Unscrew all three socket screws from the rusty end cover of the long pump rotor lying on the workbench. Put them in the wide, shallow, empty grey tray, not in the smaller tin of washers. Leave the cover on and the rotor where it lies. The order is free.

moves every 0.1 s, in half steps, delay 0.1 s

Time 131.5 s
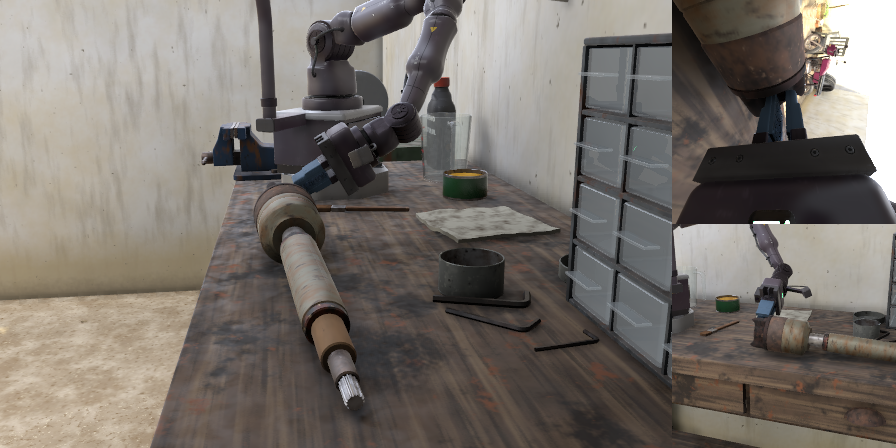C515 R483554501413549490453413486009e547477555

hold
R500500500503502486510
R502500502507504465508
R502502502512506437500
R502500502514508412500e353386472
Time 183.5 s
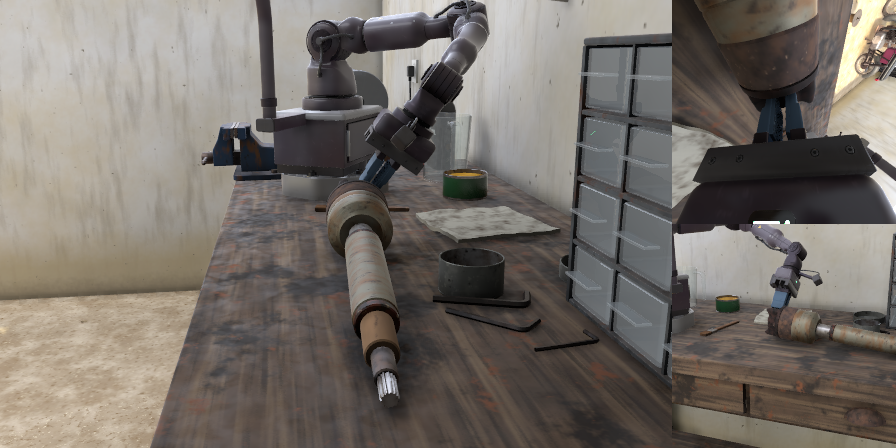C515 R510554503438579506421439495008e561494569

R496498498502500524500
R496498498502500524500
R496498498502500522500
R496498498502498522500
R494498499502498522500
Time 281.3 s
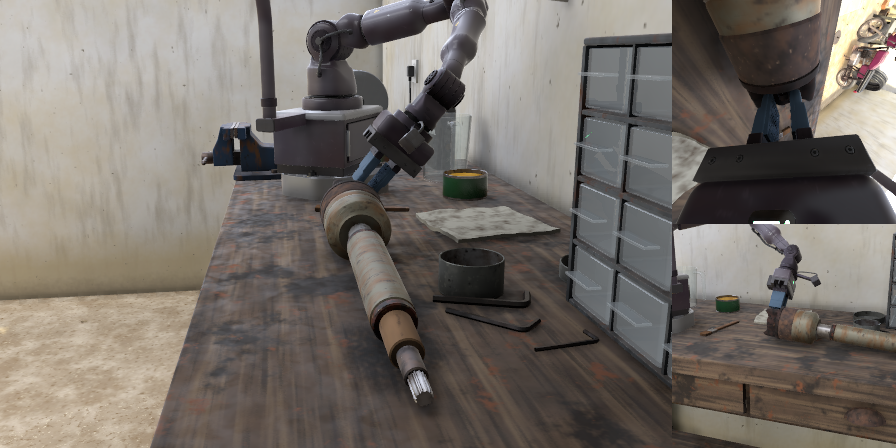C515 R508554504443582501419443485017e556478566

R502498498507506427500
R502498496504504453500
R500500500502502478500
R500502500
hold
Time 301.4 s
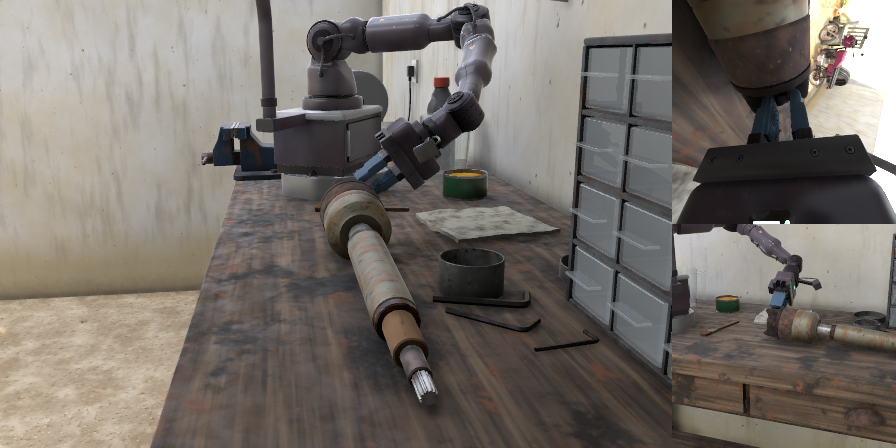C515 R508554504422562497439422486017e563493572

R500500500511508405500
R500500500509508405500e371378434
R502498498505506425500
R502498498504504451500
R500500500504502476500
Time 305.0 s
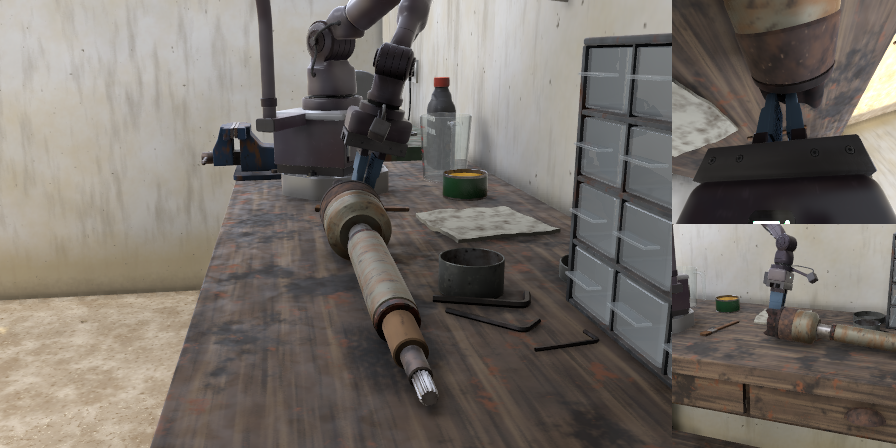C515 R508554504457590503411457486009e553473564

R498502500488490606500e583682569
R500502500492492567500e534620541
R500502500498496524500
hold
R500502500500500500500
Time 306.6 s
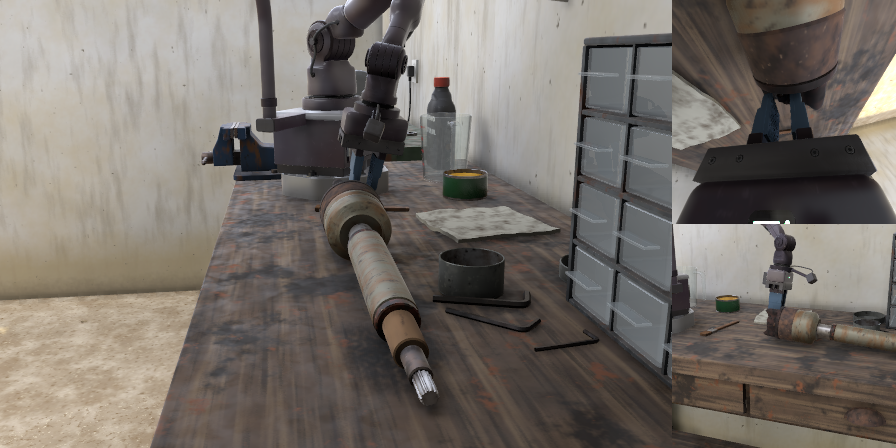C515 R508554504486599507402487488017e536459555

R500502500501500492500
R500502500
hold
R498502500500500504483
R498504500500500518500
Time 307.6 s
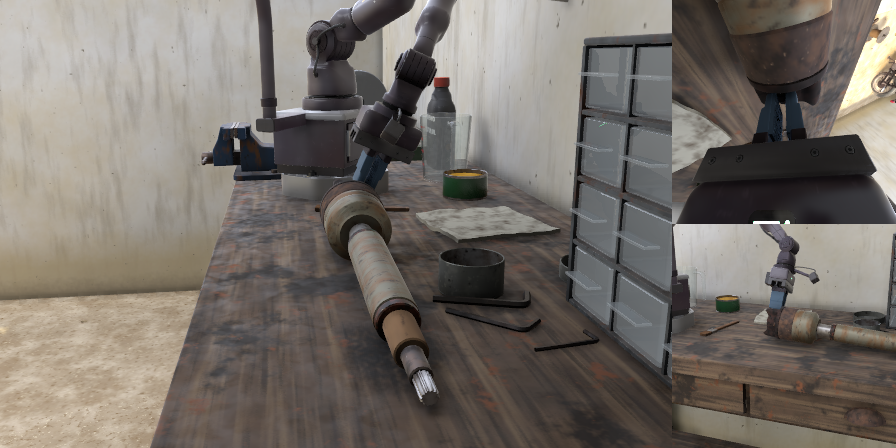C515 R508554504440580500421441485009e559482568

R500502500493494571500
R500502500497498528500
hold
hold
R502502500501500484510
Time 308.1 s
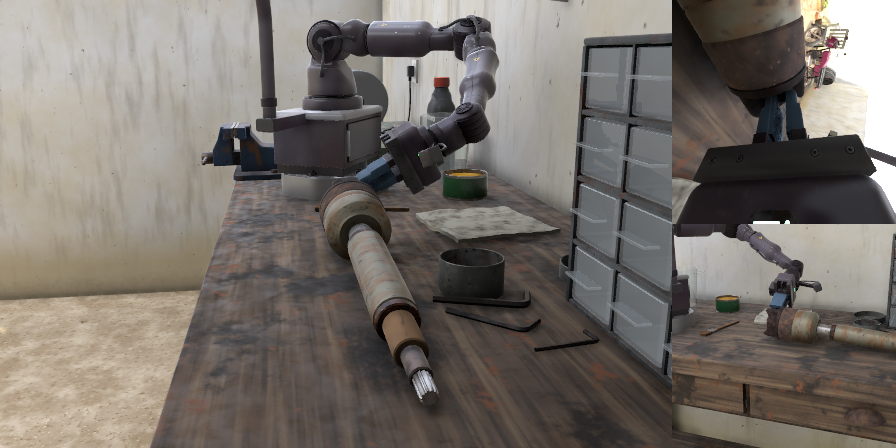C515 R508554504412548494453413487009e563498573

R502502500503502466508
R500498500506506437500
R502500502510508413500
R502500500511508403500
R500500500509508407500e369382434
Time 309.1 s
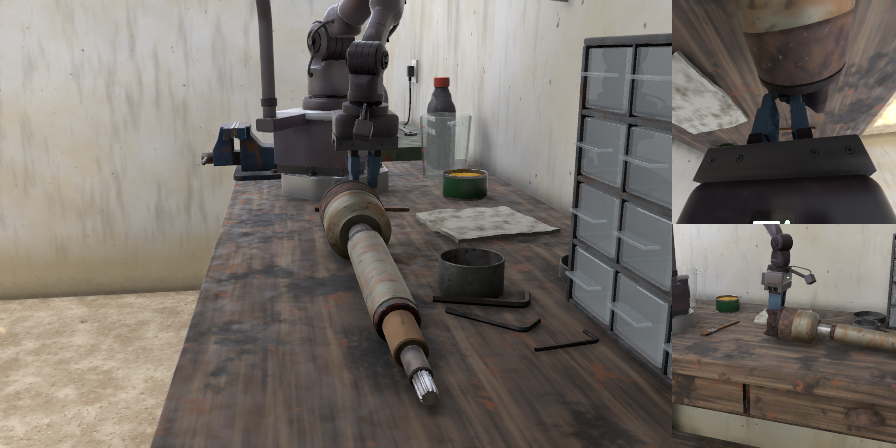C515 R508554504497600508401498488017e530457553

R498504500498498520483
R498504502496496545500
R500506502495494575500
R496504502491492599500e643632569
R498502500488490610500
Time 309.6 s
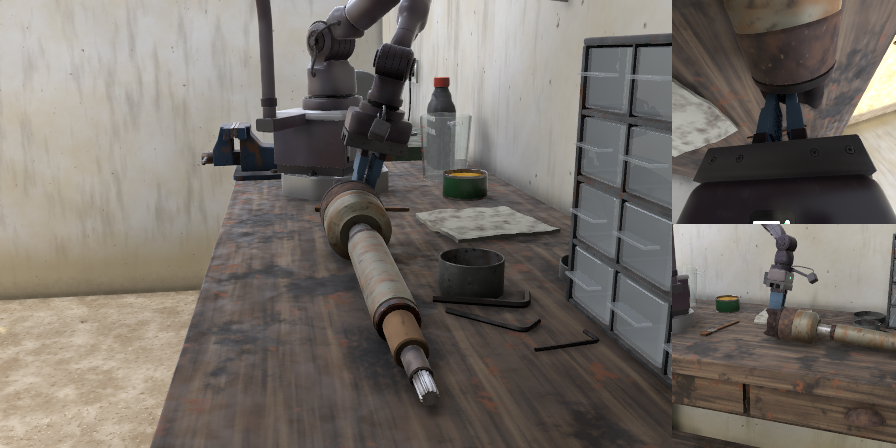C515 R508554504456590503411457486009e553473564

R498502500488490606500
R500500500492494567500
R500500500496498524500
hold
hold
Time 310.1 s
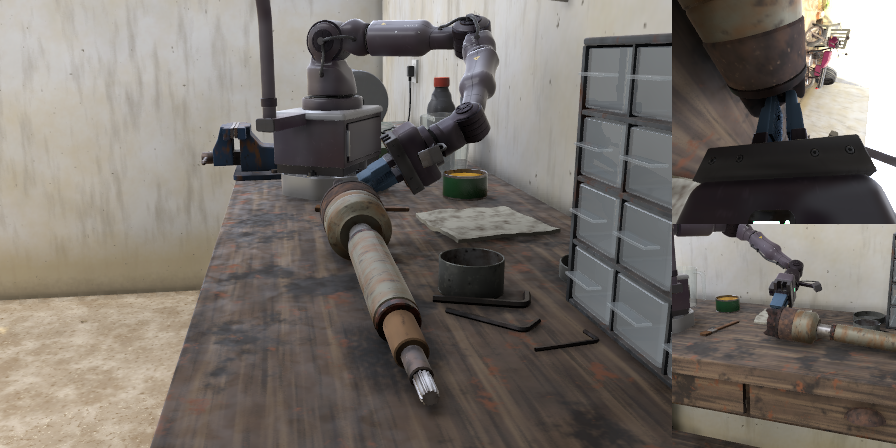C515 R508554504412548494453413487009e563498573

R502500500502500484510
R502500500505502465508
R500500500506506437500
R502500502510508413500
R500500502511508403500e391354434
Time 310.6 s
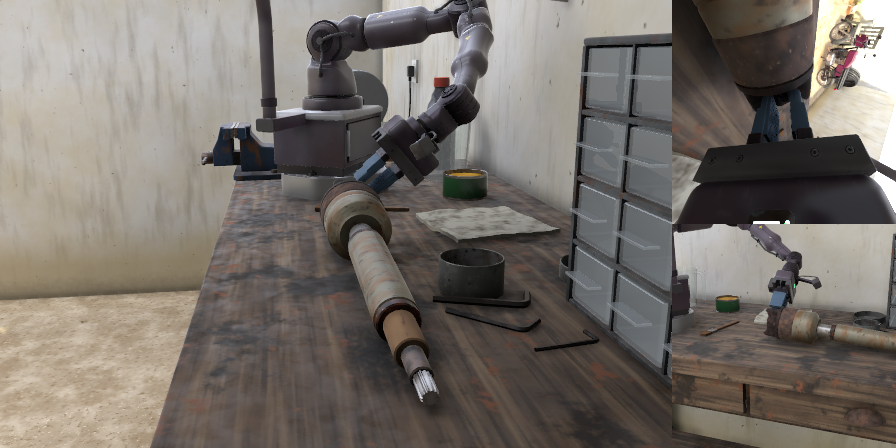C515 R508554504435576499425436485017e554475565

R500500500509508407500
R502498498505506429500
R502498498504504453500
R500500498502502478500
R500502500501500494500
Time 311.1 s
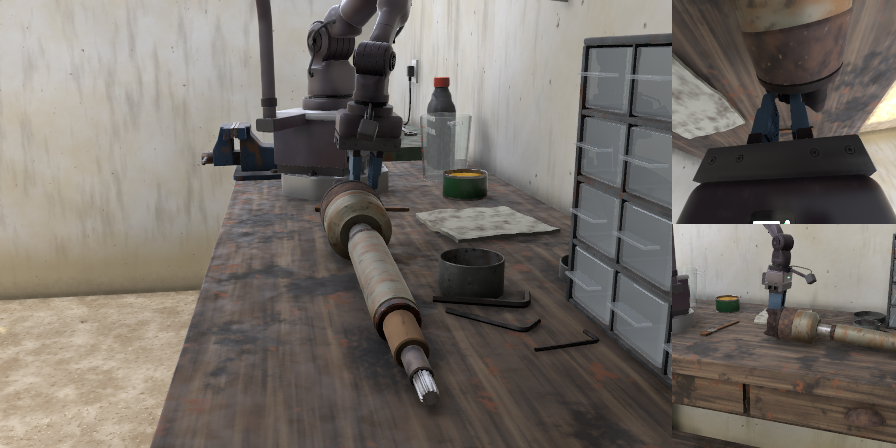C515 R508554504494600507401495488017e531457554

R500502500
hold
R498502500500500504483
R498504500498498520500
R500504502496496543500
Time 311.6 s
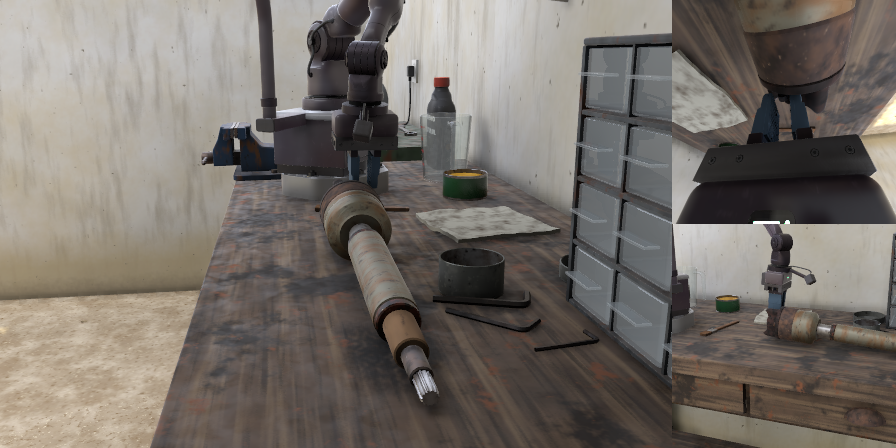C515 R508554504496600508401497488011e530457553

R498506502493494573500
R496504502491492599500
R496504500488492610500e625672575
R498502500488492604500e585684568
R500502500492494567500
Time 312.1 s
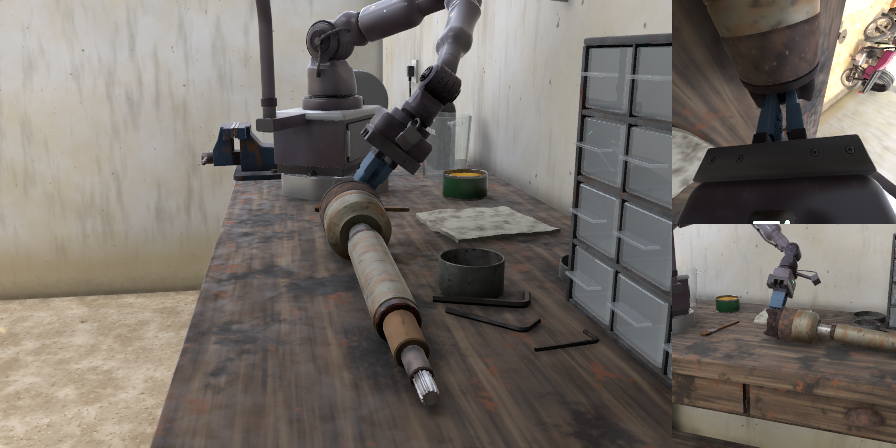C515 R508554504430571498429431486009e559482568

hold
hold
hold
R500502500501500486510
R502502500503502466508
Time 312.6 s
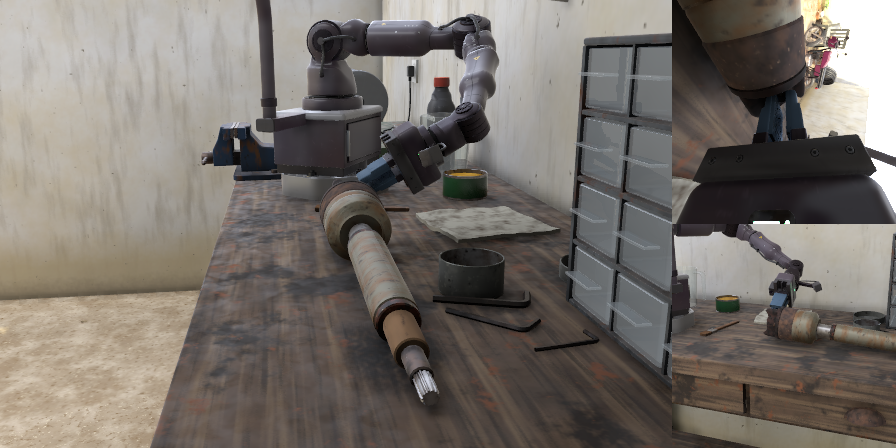C515 R508554504412548494453413487009e563498573

R502500500506506437500
R502498502510508413500
R500500500511508403500
R500500500511508407500e367382434
R502496498507506429500e389428452
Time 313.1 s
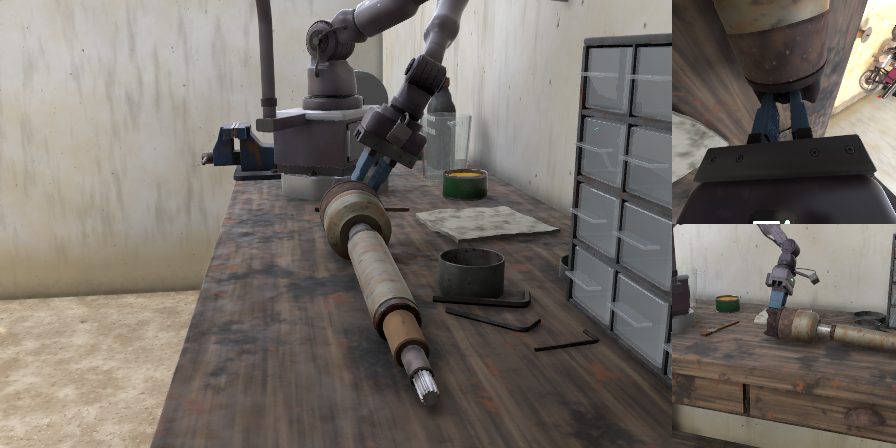C515 R508554504459591503410459486017e547467561

R502498498504504453500e425464471
R500500500502502476500
hold
hold
hold
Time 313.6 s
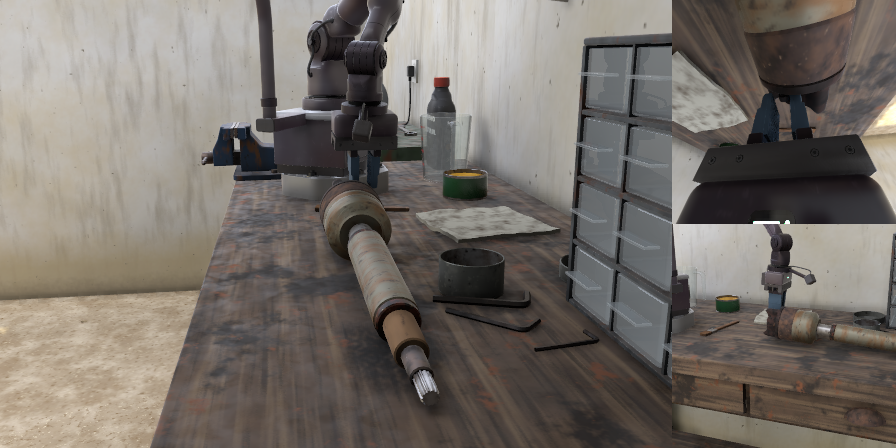C515 R508554503497600508401498488017e530456553

hold
R498504502498498520483
R498504502496496545500
R498506502495494575500
R496504502491492599500
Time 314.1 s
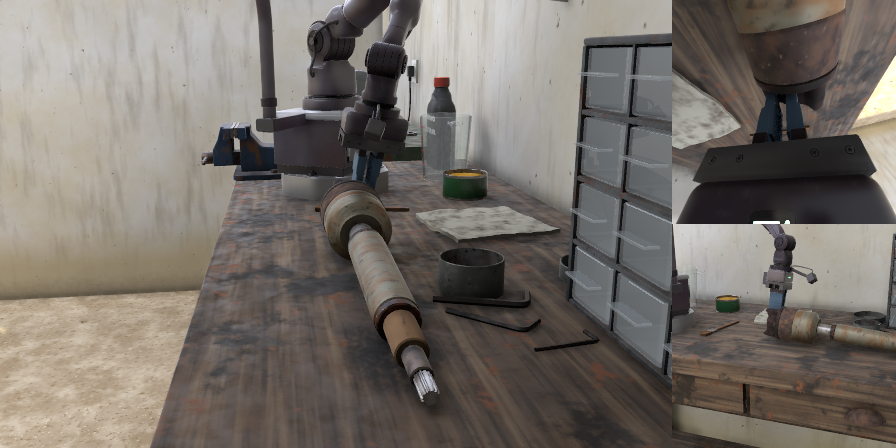C515 R508554504465594504407466486009e544464559

R498504500488490608500e628670576
R498502500490490603500
R500502500492494567500
R500502500496498524500
hold
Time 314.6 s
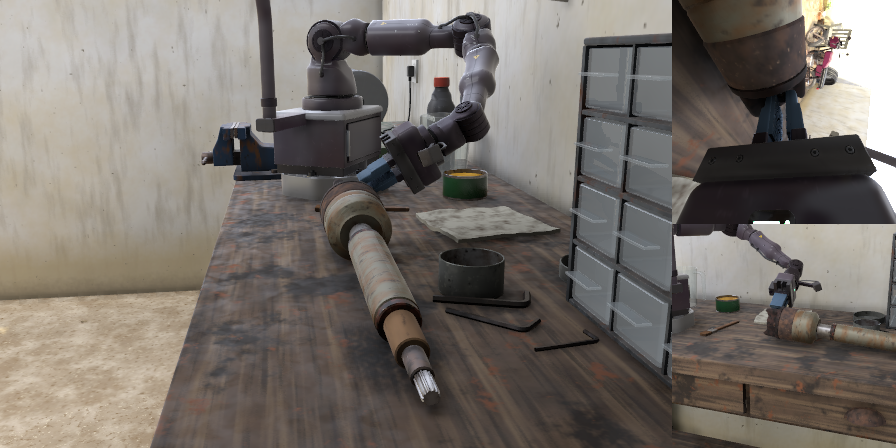C515 R508554504412548494453413487009e563497573

hold
R500500500502500484510
R502500500505502465508
R500500500508506437500
R500500500510508413500
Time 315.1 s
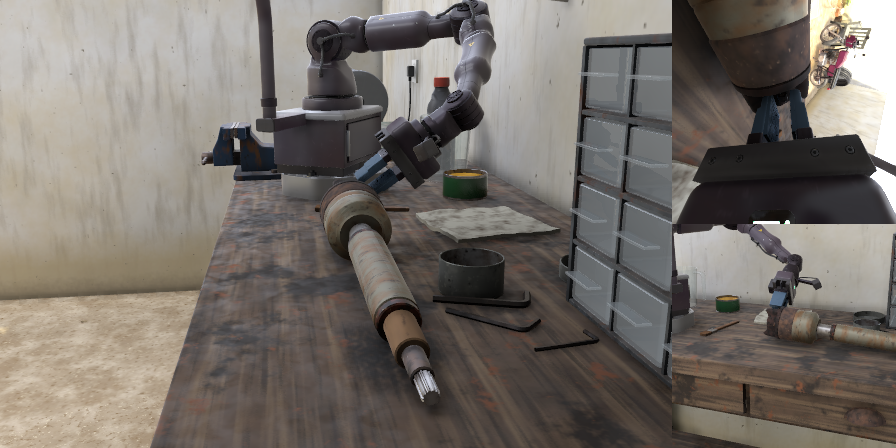C515 R508554504428570498431429485017e559484568

R500500500511510403500
R502500500509508407500e369384436
R502498498505506427500
R502498498504504453500
R500500500502502478500
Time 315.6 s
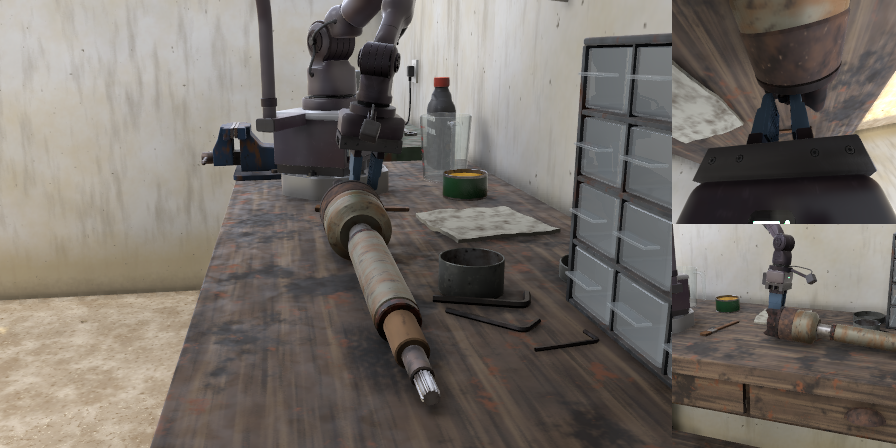C515 R508554503494600508401495488017e531457554

hold
hold
hold
R500504502500498520483
R498504502498496544500
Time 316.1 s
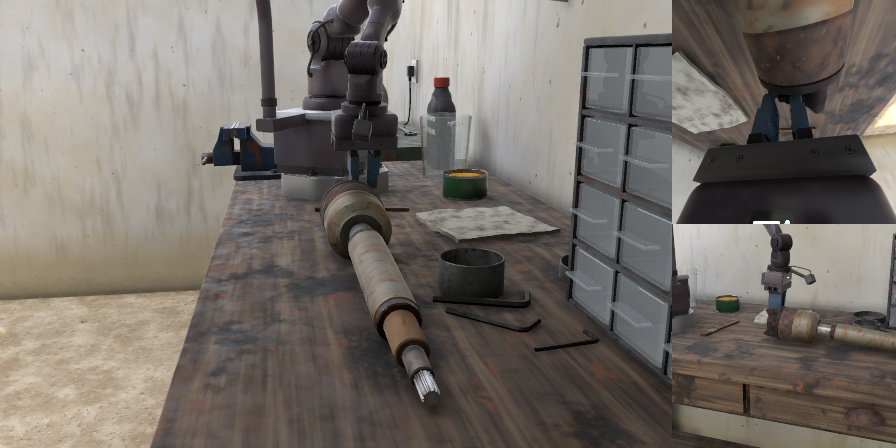C515 R508554504491599507401492488013e532457554

R498504502495492573500
R496504500489490599500e645630569
R498504500488490610500
R500502500488490606500
R500500500492494569500
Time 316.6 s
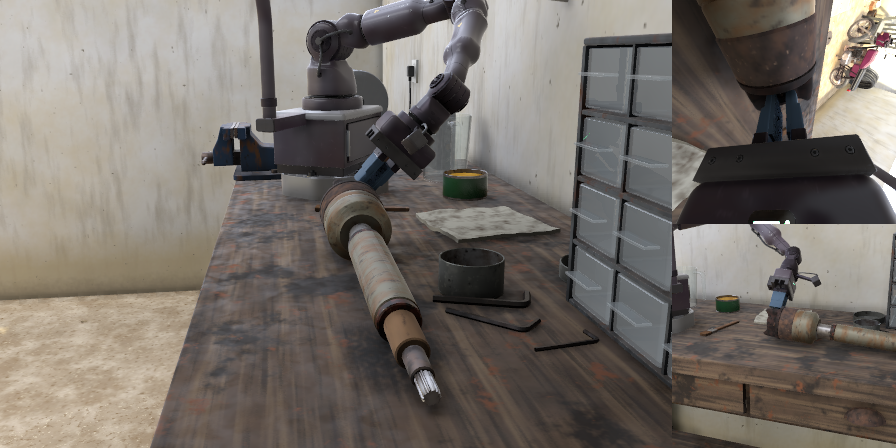C515 R508554504424565497436424486009e559482568

hold
hold
R500500500500498500500
hold
hold
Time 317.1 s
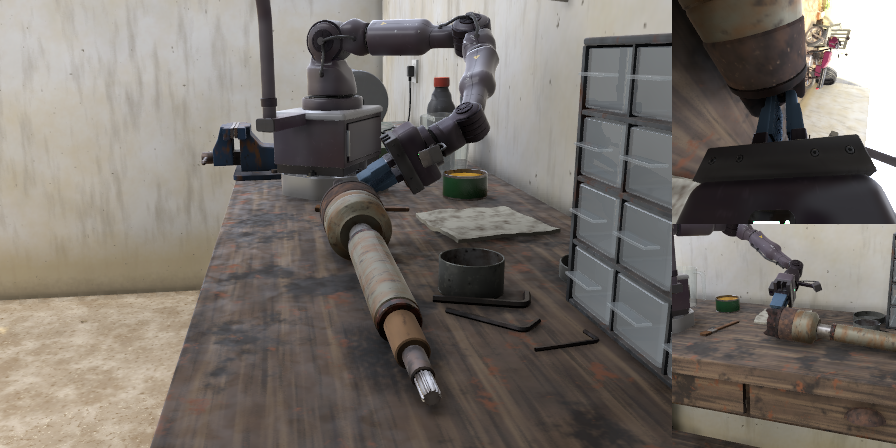C515 R508554504413548494453413487009e563497573

R500500500501502486510
R500500500503502466508
R500500500508504437500
R502500500512508413500
R502500500511510405500e389356434
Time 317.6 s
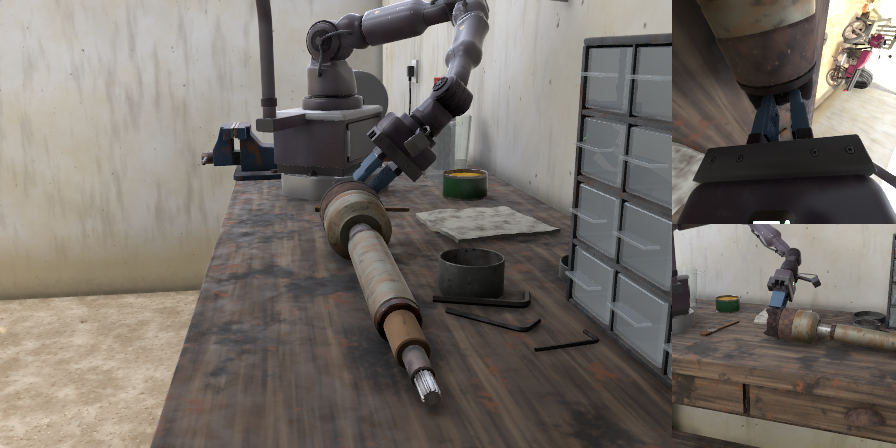C515 R508554504435576499425436485017e559483568

R502498500509508407500e372386438
R502498498505506427500
R500498498504502453500
R500500500502500478500
hold
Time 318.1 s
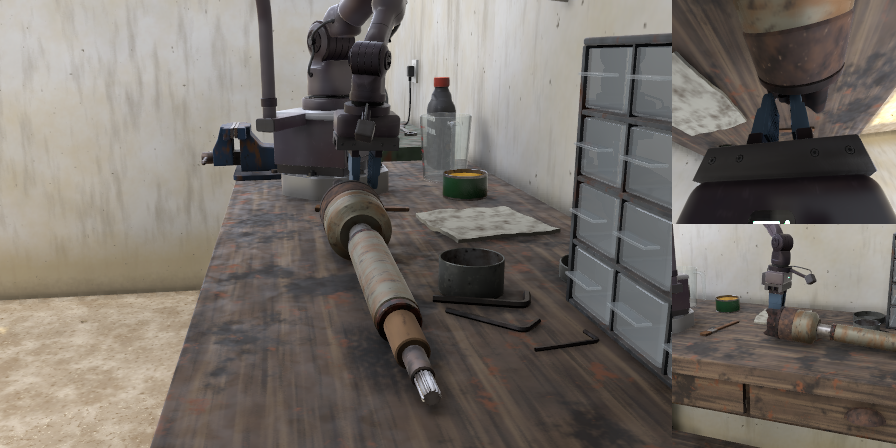C515 R508554504497600508401498488017e530456553

hold
hold
hold
R498504500500498520483
R498504502498496544500
R498506502493494573500
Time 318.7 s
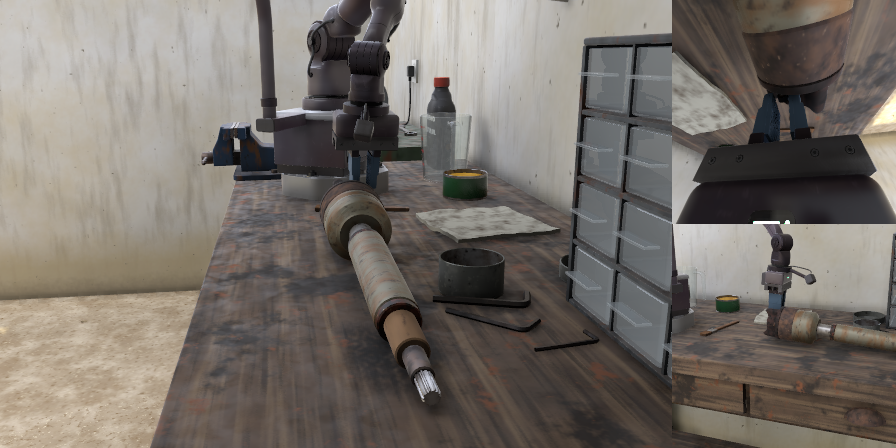C515 R508554504486599507402487487009e537460556

R496504502489492599500
R498504500488490610500
R498502500490492603500e585682566
R498500500492494565500
R498500500496496524500
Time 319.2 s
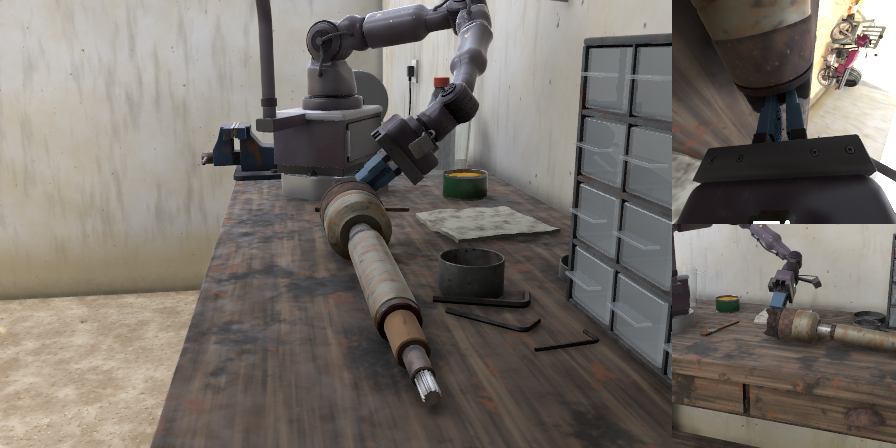C515 R508554504418557496444418486009e562492571

R498500500
hold
R502502500500500498510
R502500500503502486508
R502500500503502470500
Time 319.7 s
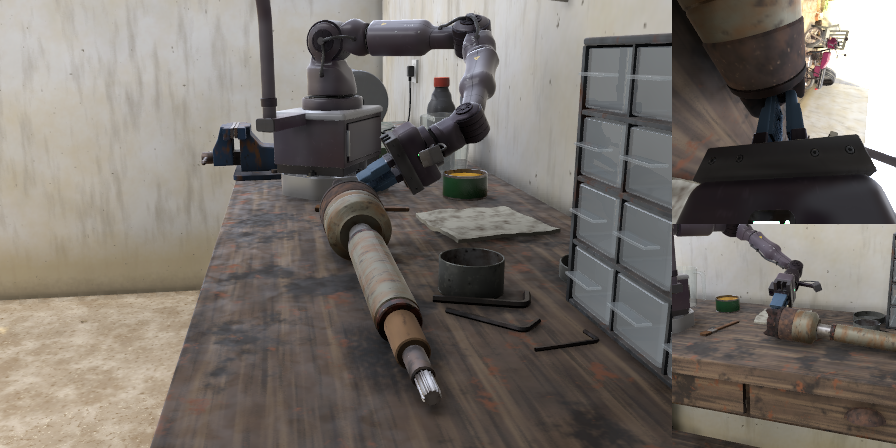C515 R508554504413549494452413487019e563495572

R500500500507506441500
R500500502510508415500
R500500502511508403500
R502500500509508405500
R502498496507506425500e385424450
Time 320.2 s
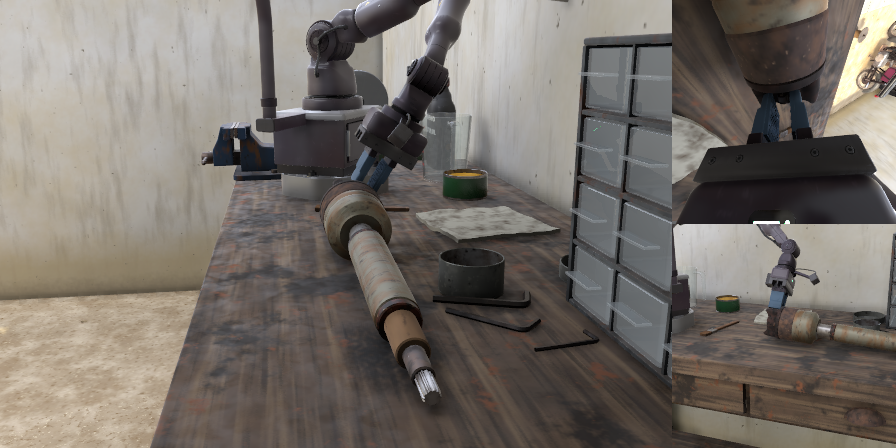C515 R508554504465594504407466486017e540461557

R500498496504504451500
R500500500502502476500
R500500502501500492500
hold
hold
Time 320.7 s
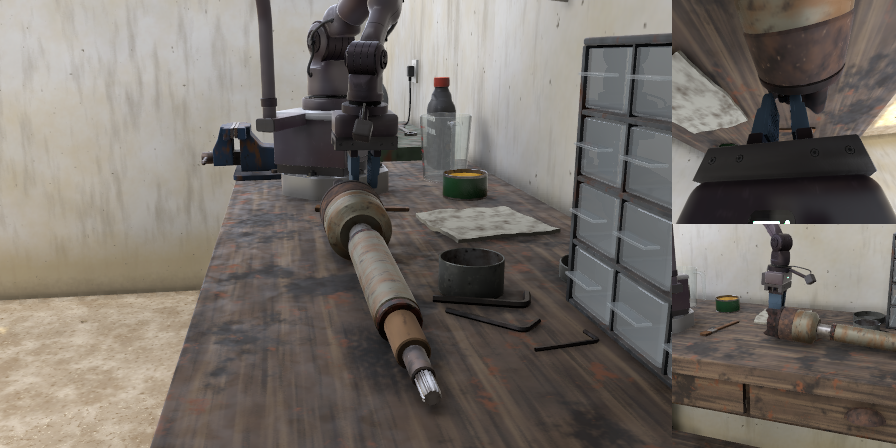C515 R508554503497600508401498488017e529456553

R498504500500500520483
R498504502496498545500
R498504502493494575500
R496504502491490599500
R498504500490490607500e630670576
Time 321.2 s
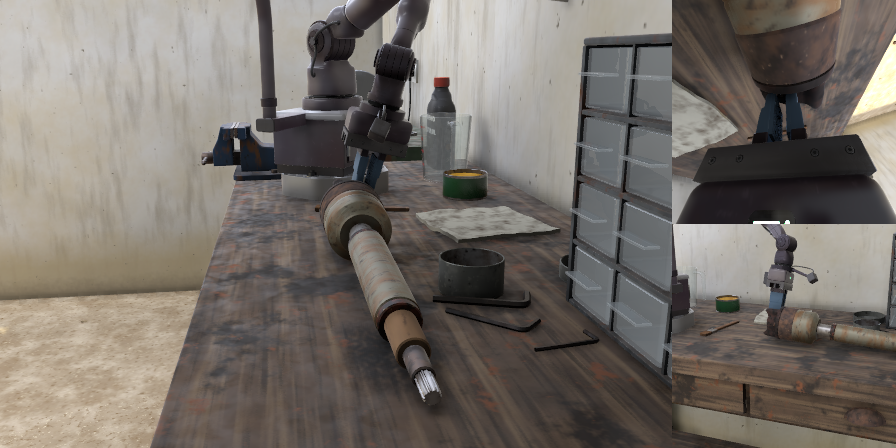C515 R508554504456590503411457486009e552472563

R500502500490490603500e587682568
R500500500492492567500
R500500500496498524500
hold
hold
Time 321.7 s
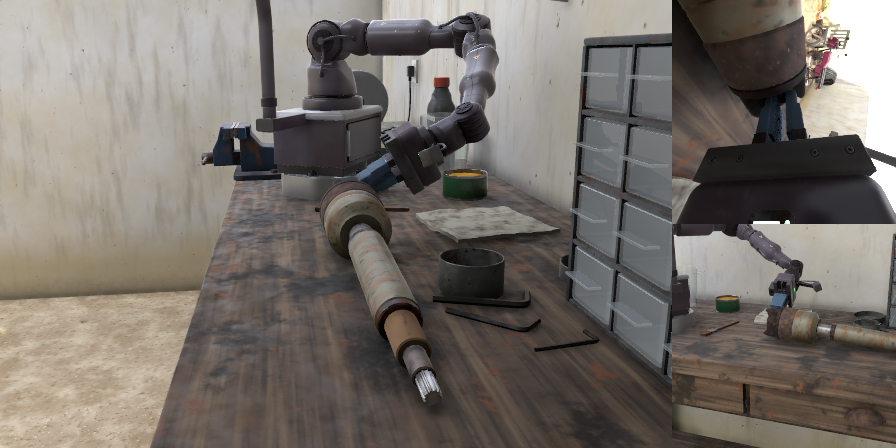C515 R508554504412548494453413487009e563497573

R500500500503500486510
R502500500505502465508
R502500500506506437500
R502500500510508413500
R500500502511508403500
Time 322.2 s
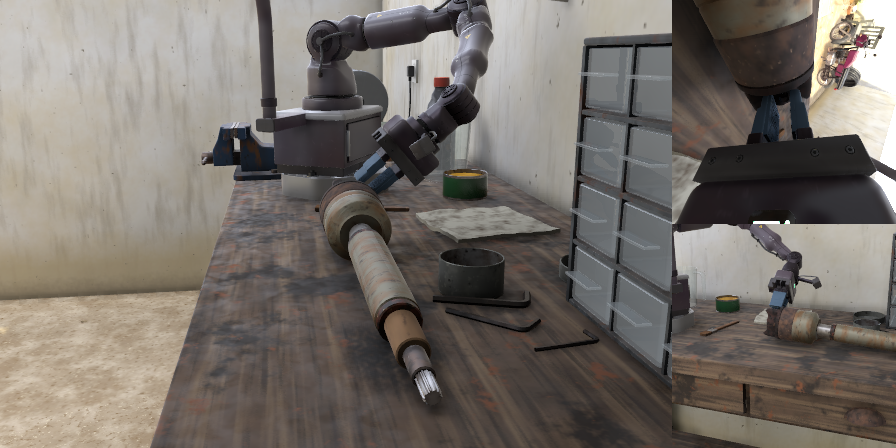C515 R508554504428570498431429486017e559483568

R500500500509508407500
R502498498505506429500e389430454
R502498498504504453500e427468473
R500500500502502476500
hold
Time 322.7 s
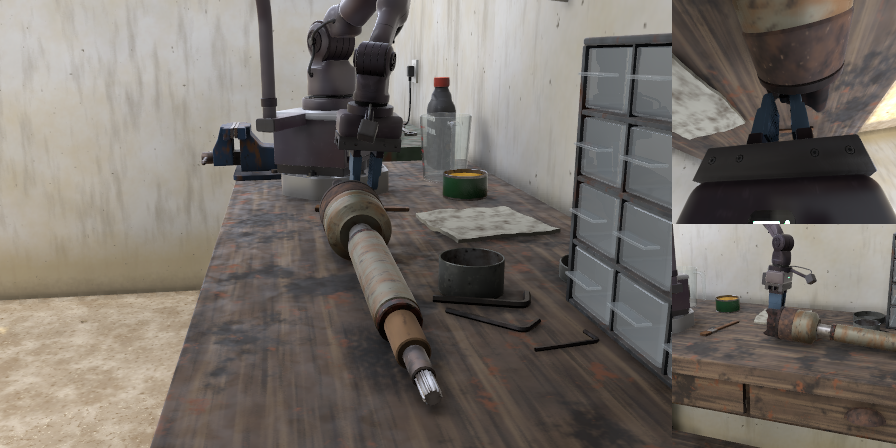C515 R509554504496600508401497489017e529456553

hold
R498504500500498520483
R498504502498496544500
R498504502495494575500
R496502502491492601500
